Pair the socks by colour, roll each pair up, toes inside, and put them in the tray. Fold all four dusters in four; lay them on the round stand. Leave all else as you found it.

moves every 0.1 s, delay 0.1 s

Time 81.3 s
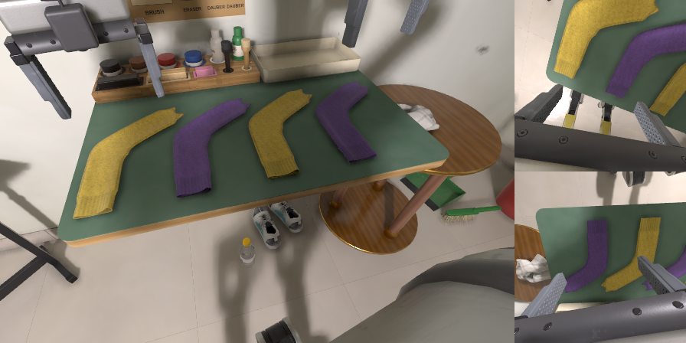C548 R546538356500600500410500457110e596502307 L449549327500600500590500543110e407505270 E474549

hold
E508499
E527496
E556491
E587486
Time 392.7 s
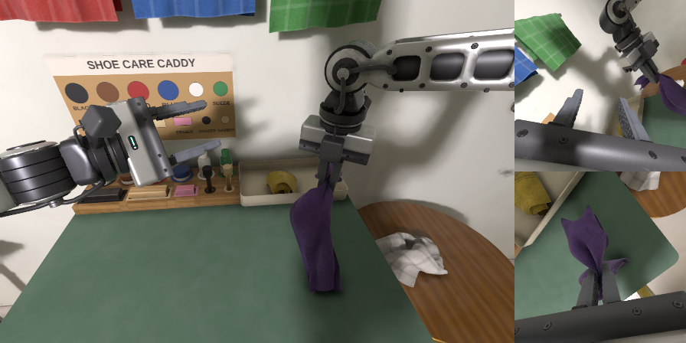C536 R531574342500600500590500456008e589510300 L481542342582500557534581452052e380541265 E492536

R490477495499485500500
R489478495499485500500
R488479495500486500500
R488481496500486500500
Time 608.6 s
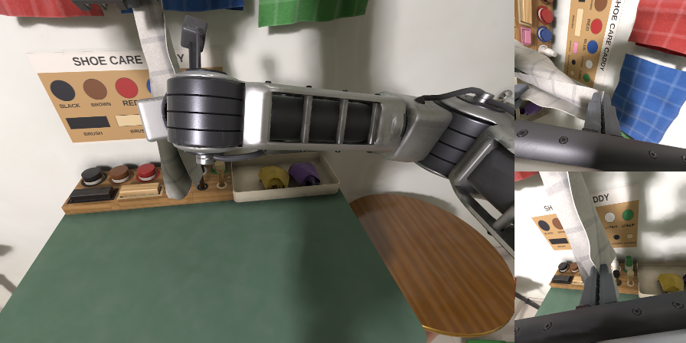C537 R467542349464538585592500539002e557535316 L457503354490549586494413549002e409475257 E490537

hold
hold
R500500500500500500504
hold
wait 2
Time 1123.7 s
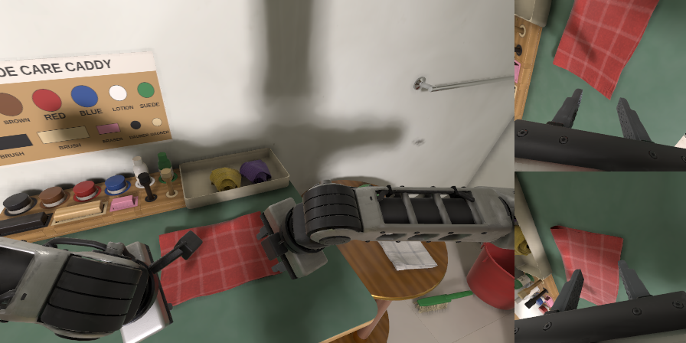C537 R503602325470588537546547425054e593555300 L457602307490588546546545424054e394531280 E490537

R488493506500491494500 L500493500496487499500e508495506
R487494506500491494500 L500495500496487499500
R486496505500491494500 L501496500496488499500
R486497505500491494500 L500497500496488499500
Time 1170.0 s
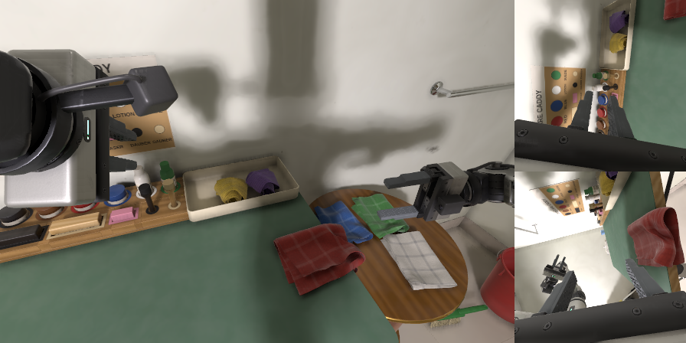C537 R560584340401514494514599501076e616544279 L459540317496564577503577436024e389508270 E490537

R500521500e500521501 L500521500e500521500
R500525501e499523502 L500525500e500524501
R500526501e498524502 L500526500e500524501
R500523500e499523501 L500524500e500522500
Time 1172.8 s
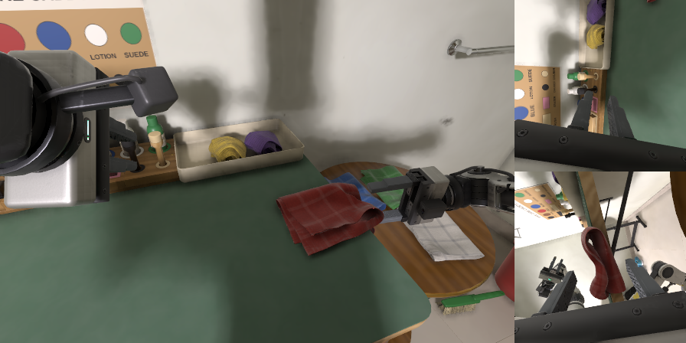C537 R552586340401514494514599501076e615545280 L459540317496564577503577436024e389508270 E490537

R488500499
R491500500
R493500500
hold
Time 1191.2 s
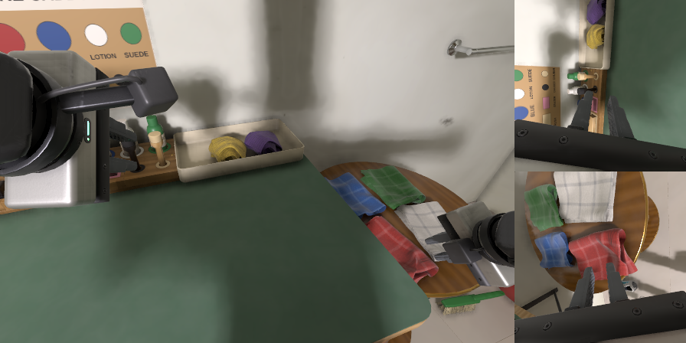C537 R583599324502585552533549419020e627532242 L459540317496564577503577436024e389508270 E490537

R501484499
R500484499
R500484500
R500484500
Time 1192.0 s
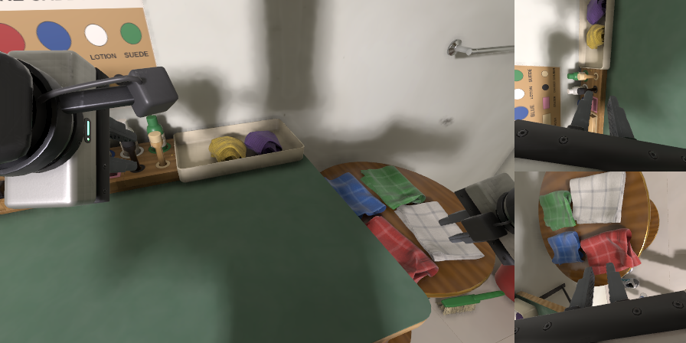C537 R584585324502585553533549419020e627532238 L459540317496564577503577436024e389508270 E490537

R501484503
R501485503
R501486503
R501489503
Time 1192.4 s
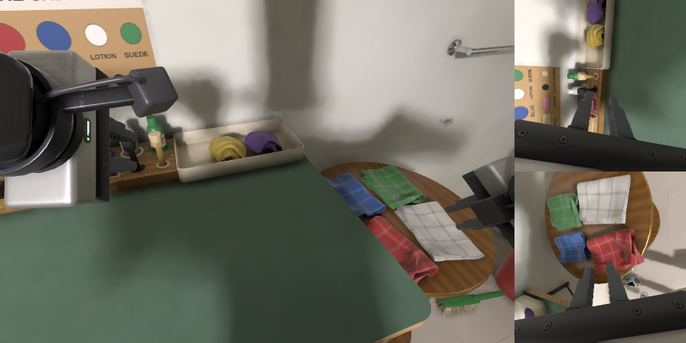C537 R584579325502585552533549419020e627532238 L459540317496564577503577436024e389508270 E490537

R500493502
R500496501
hold
hold
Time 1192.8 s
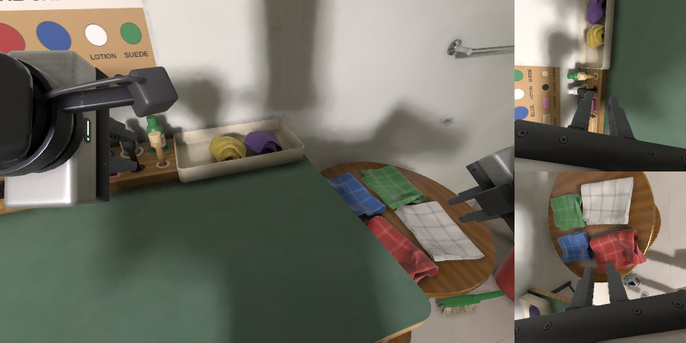C537 R584576326502585553533549419020e627532239 L459540317496564577503577436024e389508270 E490537

hold
R500505498499501500500
R499510495497501501500
R498516492495501501500
R499520490494502501500e501502501
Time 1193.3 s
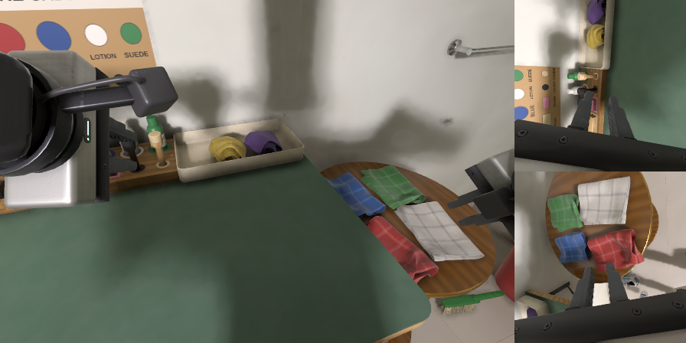C537 R584578324502586551532547418020e627532239 L459540317496564577503577436024e389508270 E490537

R498522489493502502500e501503503
R498523489493502502500
R498523488493503502500
R497524488493503501500
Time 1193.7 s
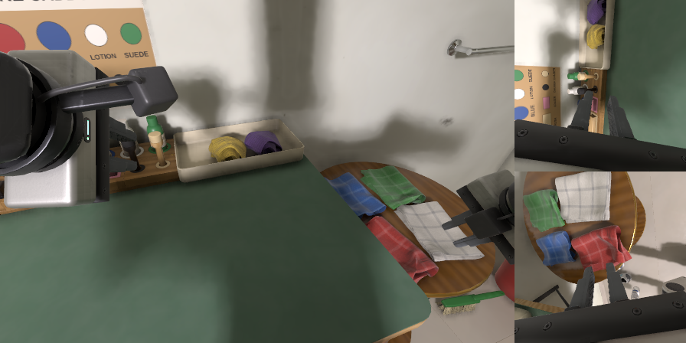C537 R583589319501591541528539412020e627532240 L459540317496564577503577436024e389508270 E490537

R497524489492502501500
R498524489492502502500
R498524489493502502500
R497524489493502502500
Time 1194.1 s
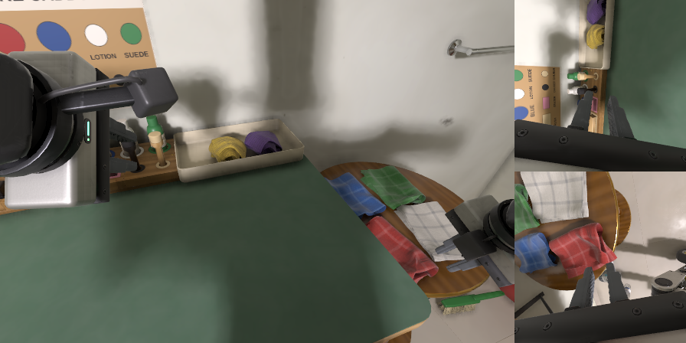C537 R582599314500595530524529407020e627532244 L459540317496564577503577436024e389508270 E490537

R497523488493502501500
R497523488494502501500
R497523489495502501500
R497523490495502502500
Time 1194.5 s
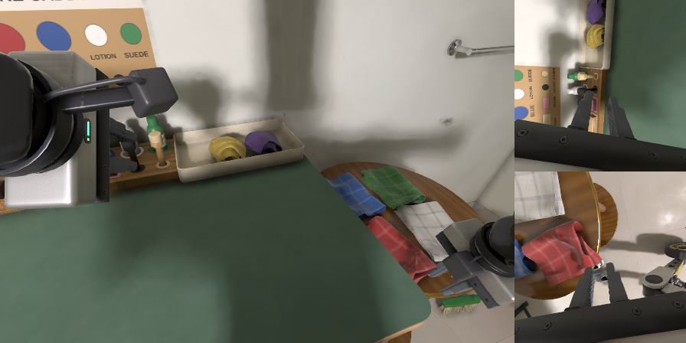C537 R581608310499598522521521405020e627532246 L459540317496564577503577436024e389508270 E490537

R497524492495501502500
R498524495496501501500
R499524498497501500500
R500522500
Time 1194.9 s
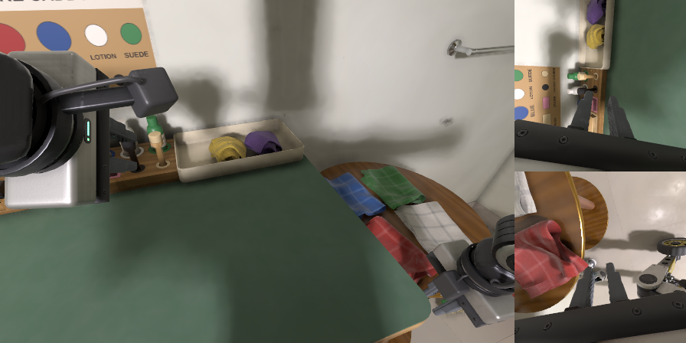C537 R579619307497599515518515403020e626533251 L459540317496564577503577436024e389508270 E490537

R500517501
R500513500
hold
hold
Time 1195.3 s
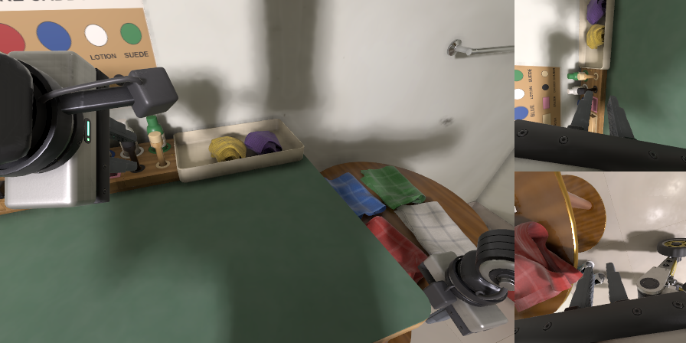C537 R580627307498599514518514403020e625535256 L459540317496564577503577436024e389508270 E490537

R500500500
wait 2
R499500501
R499500502
R499500503
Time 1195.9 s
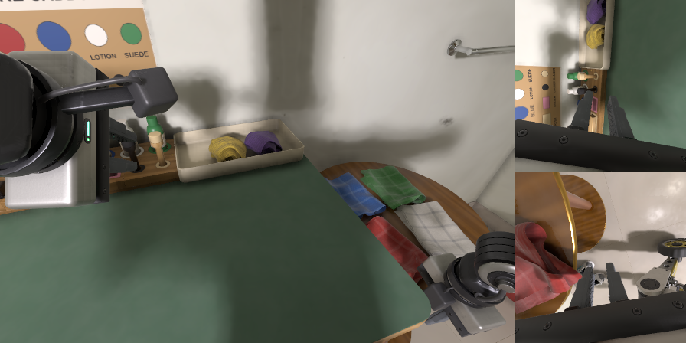C537 R579627307498599514518514403020e625535256 L459540317496564577503577436024e389508270 E490537

R498500505
R498500506
R498500506
R498500505
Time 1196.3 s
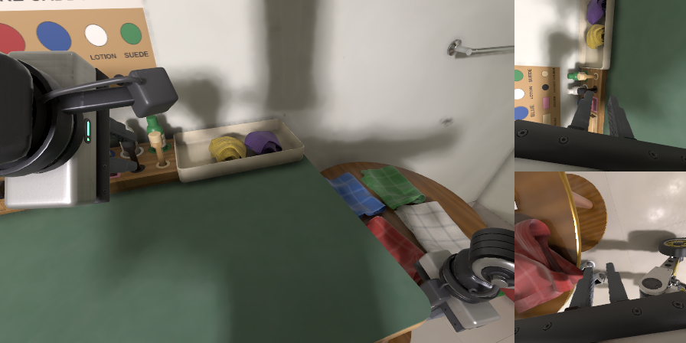C537 R579627309498599514518514403020e625536258 L459540317496564577503577436024e389508270 E490537

R498500505
R499500505
R499500506
R499500506
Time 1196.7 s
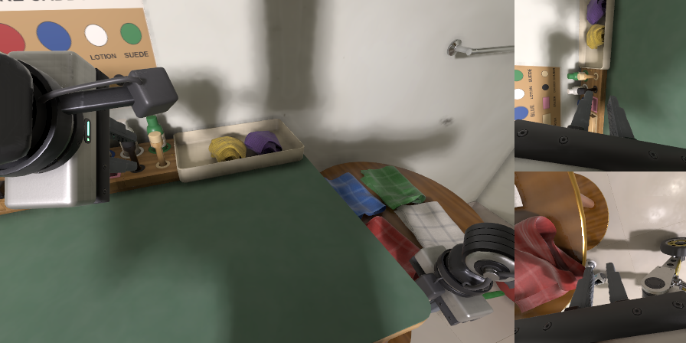C537 R578627311498599514518514403020e624536260 L459540317496564577503577436024e389508270 E490537

R500500506
R500500506
R500500506
R500500505
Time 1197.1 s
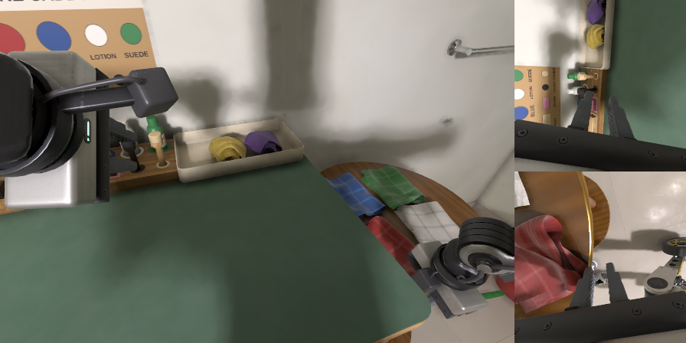C537 R578627313498599514518514403020e624537262 L459540317496564577503577436024e389508270 E490537

R500500505
R500500506
R500500506
R501500505
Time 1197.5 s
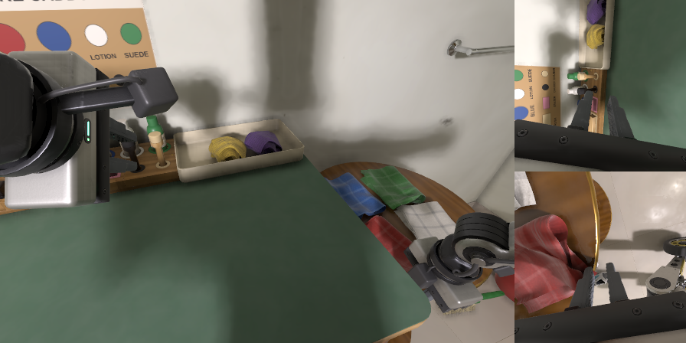C537 R578627316498599514518514403020e623537264 L459540317496564577503577436024e389508270 E490537

R501500503
R500500502
hold
hold
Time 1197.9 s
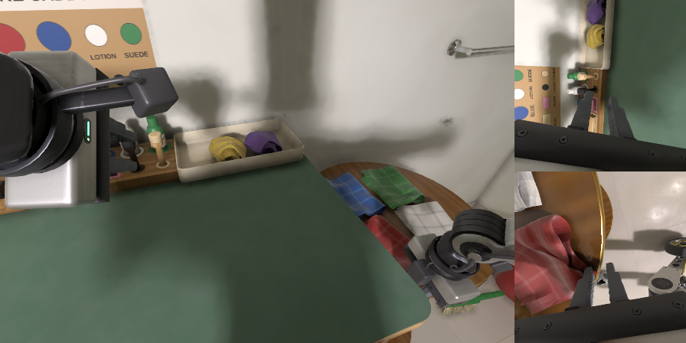C537 R578627317498599514518514403020e623538264 L459540317496564577503577436024e389508270 E490537

hold
R501496501
R502492503
R501490503
R500489500
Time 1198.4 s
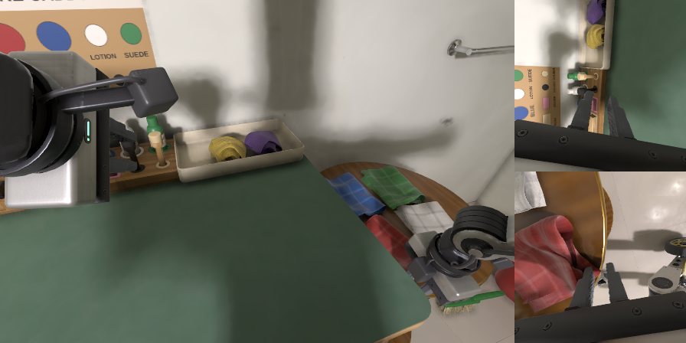C537 R578626318498599514518514403020e623537264 L459540317496564577503577436024e389508270 E490537

R501489499
R501489499
R501489498
R500489498
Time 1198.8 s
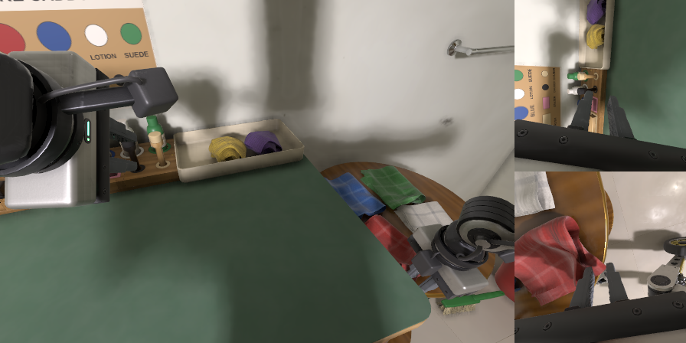C537 R579620318498599514518514403020e624536261 L459540317496564577503577436024e389508270 E490537

R500494498
hold
R500500500
hold
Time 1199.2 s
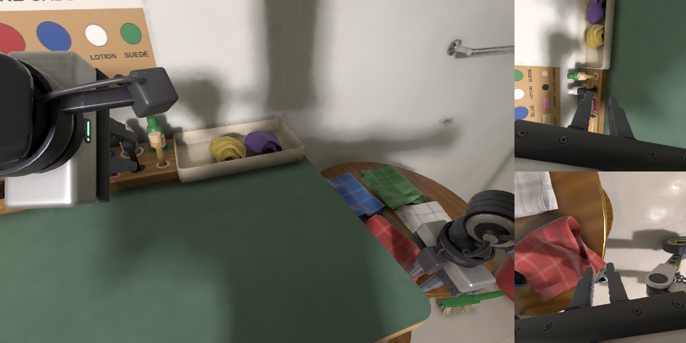C537 R579618317498599514518514403020e624535260 L459540317496564577503577436024e389508270 E490537

R500499500500500501540 L500500500500500500540
R501494499500500501540 L499499499500500500540
R502488498500500500540 L499498498500500500540
R503480496500500500540 L498498497500500500540
R504474495500500500540 L498497496500500500540
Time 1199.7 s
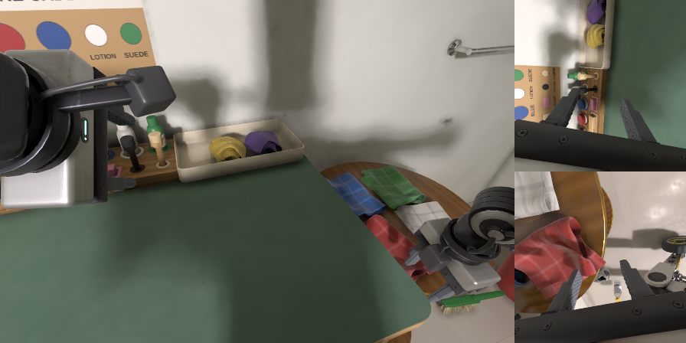C537 R579615317497599514518514403062e625535258 L459540316496564577503577436064e389508269 E490537

R505471494500500500517 L498496495500500500540
R505470495 L498496495500500500540
R505469496e502500487 L497496496500500500519
R505469498e502501488 L497496496
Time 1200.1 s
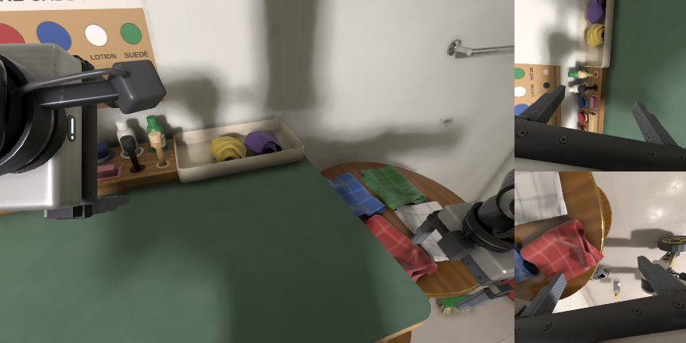C537 R581601314497599514518514403110e626533250 L458538314496564576503577436110e388507268 E490537

R504469500502500500500e502501489 L497496495
R503468503505500501500e502500489 L497496495
R503468504506500502500e501501488 L497496495
R504468505507500501500e500501488 L497496495
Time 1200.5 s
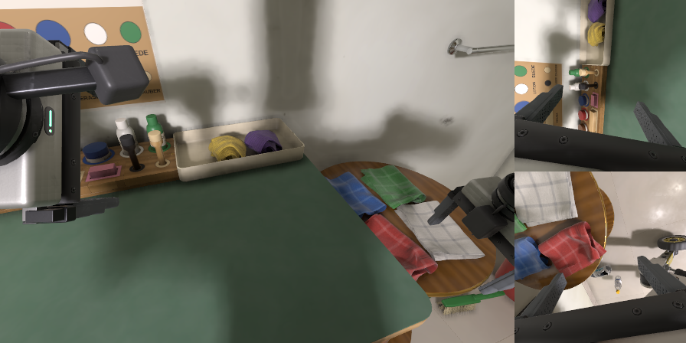C537 R583587315496598519518519403110e627533245 L456536312496564576503577436110e387506265 E490537

R505469505507500501500e500503489 L498496495
R506469506508500502500 L498496496
R507469507508500502500 L497497496
R507469508507500501500 L497497495
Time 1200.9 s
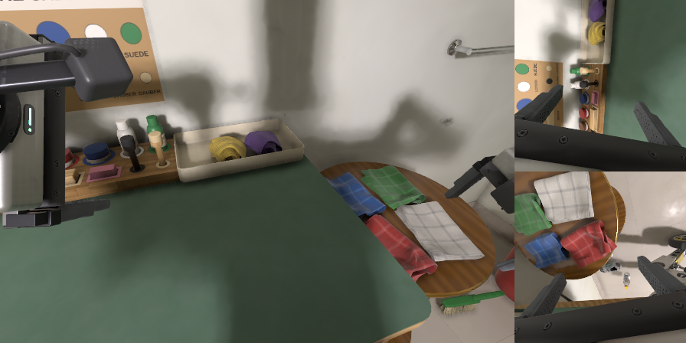C537 R585575317494596528517529406110e627534241 L456535310496564577503577436110e386506264 E490537

R506470508507500501500 L497496495
R506473508507500501500 L498496496500501500500
R505478506505500501500 L498497497
R504485505503500501500 L498498498
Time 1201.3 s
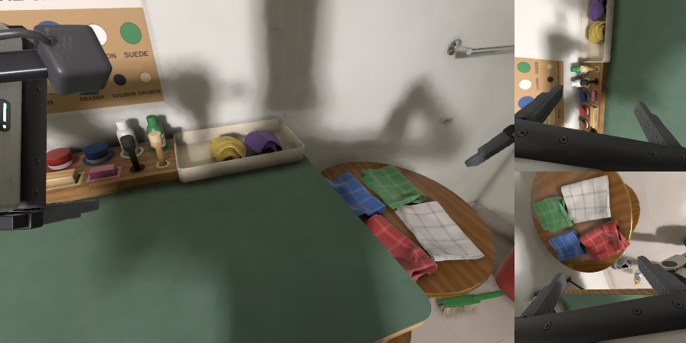C537 R588561320492592540517540410110e627534240 L454533308497564577502577436110e384506262 E490537

R502492503
R500497501501500500500
R500500500
hold
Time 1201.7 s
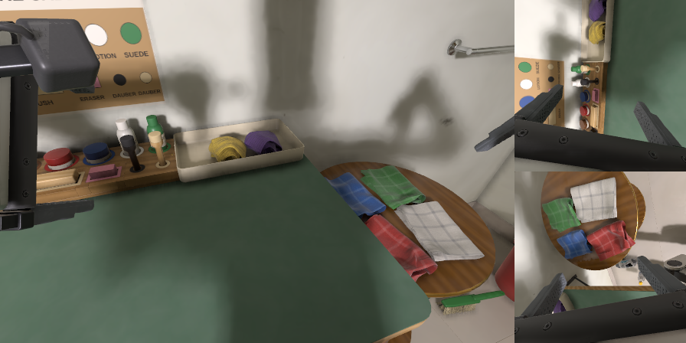C537 R589557321492591541517542411110e627534240 L454533308497564577502577436110e384506261 E490537

hold
hold
hold
hold
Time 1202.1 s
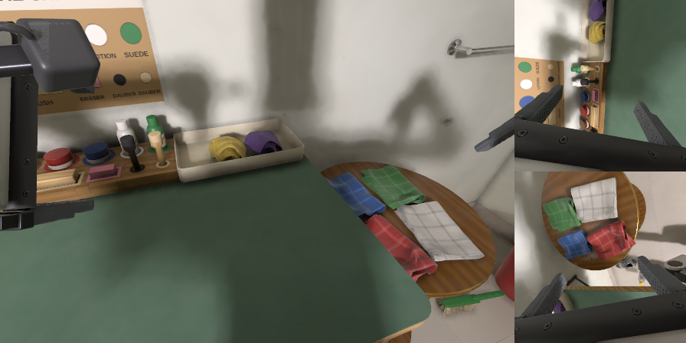C537 R589558321492591542517542411110e627534240 L454533308497564577502577436110e384506261 E490537

hold
hold
hold
hold
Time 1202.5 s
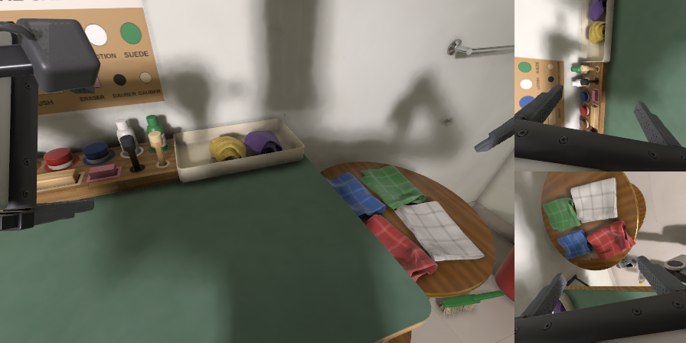C537 R589558321492591542516542411110e627534240 L454533308497564577502577436110e384506261 E490537

done
